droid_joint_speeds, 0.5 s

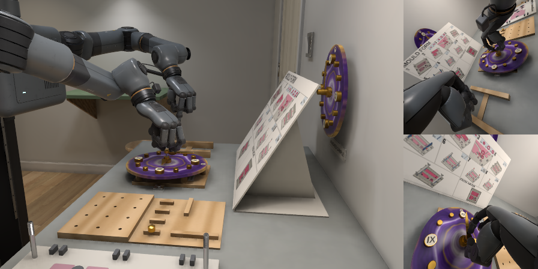R joints 80 55 -90 125 47 -90 120, 530 -79 57, 0 -1 -100, 89 -45 0, 1, tips 17 33 108, 25 56 109, 6 45 63, -14 43 57. L joints 67 87 -71 115 -90 43 -172, 508 157 100, -1 0 -100, -80 60 0, 0, tips 23 -44 81, 24 -48 124, 6 -44 75, -13 -40 67. Torso joints 626. Base. Camera 765 -876 313, -17 95 -25, 98 18 0

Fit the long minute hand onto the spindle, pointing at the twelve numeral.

[0.03, -0.02, -0.05, -0.02, 0.00, 0.03, 0.02, 0.99, 0.000, 0.000, 0.000, 0.000, 0.000, 0.000, 0.000, 0.000, 0.000, 0.000, 0.000, 0.000, 0.00, 0.00, 0.00, -0.01, 0.02, 0.00, -0.02, 1.00, 0.000, 0.000, 0.000, 0.000, 0.000, 0.000, 0.000, 0.000, 0.000, 0.000, 0.000, 0.000, -0.004, 0.000, 0.000, 0.000]
